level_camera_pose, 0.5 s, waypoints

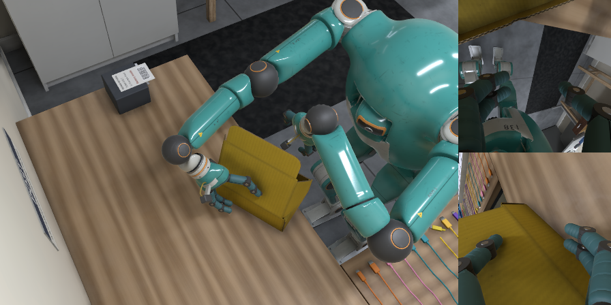R 53 1110 569, 68 71 -19, -73 69 -4, 84, tips 0 -53 145, 12 48 147, -12 48 146. L 205 1060 744, -8 89 45, -57 -41 71, 65, tips 0 42 146, 12 -41 147, -12 -40 147. Base. Camera 1199, 2 84 54, 100 -2 0
R513778392568571481427569496084t500500500i500500500m500500500 L551765436492589545443459571065t500500500i500500500m500500500 B500500500

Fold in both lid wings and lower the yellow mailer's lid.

R513778392568571480427568497080t500503500 L551765436492589545443459571066m500500501 B501500500
